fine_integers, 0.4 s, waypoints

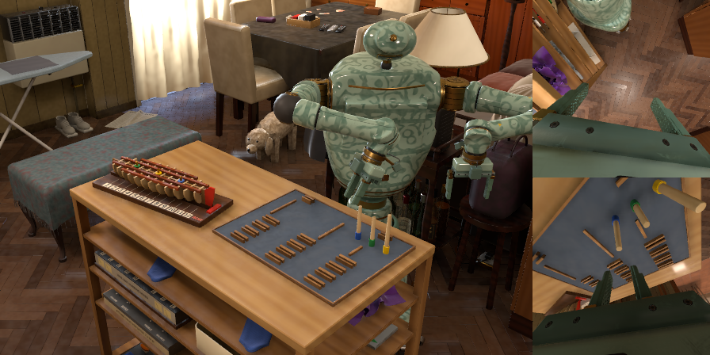R 493 -150 157, 15 -41 -90, 93 36 0, 33. L 371 234 95, 0 0 -100, 0 100 0, 110. Base. Camera 1999 -391 1016, -88 -1 -47, 0 100 -1
49345,-15003,15743,15596,22680,-3601,3293,37144,23448,9518,4,-31409,-9,11000,0,0,0

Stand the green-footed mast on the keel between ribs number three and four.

51956,-10420,15543,11875,24164,-2851,3290,37196,23418,9521,-1,-31412,-4,11000,-30,-5,3
